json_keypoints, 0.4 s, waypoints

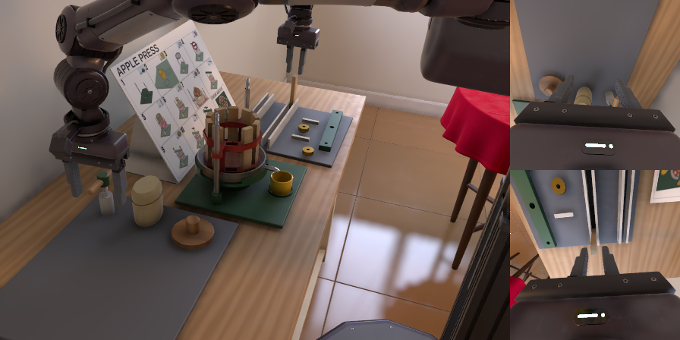R 505 -461 145, 0 1 -100, 100 6 0, 24. L 601 299 154, 0 0 -100, 99 17 0, 74. Base. Camera 99 827 663, 31 -78 -55, -92 -40 5
{"right": {"points": [504.7, -462.0, 265.3, 482.8, -462.7, 145.2, 526.8, -460.1, 145.3]}, "left": {"points": [601.1, 299.4, 273.8, 647.6, 307.2, 153.9, 555.3, 291.6, 153.6]}, "base": [0.0, 0.0, 0.000]}

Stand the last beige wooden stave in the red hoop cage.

{"right": {"points": [502.0, -462.2, 235.5, 480.1, -462.9, 115.5, 524.1, -460.3, 115.6]}, "left": {"points": [601.1, 299.3, 273.8, 647.6, 307.1, 153.9, 555.3, 291.5, 153.7]}}
